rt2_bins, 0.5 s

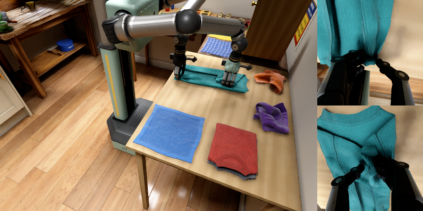R 631 -11 833, -1 9 -100, 8 -99 -9, 26, tips 0 -23 145, 23 20 147, 0 21 147, -23 21 147. L 350 -64 831, -1 5 -100, 8 -100 -5, 26, tips 0 22 145, 23 -21 146, 0 -21 147, -23 -21 147. Base. Camera 614 -1000 1508, -27 66 -70, 92 39 1

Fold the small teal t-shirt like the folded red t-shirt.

0 128 130 128 136 127 128 202 128 128 128 128 128 128 128 128 128 128 128 128 128 129 127 150 128 128 203 128 128 128 128 128 128 128 128 128 128 128 128 128 128 128
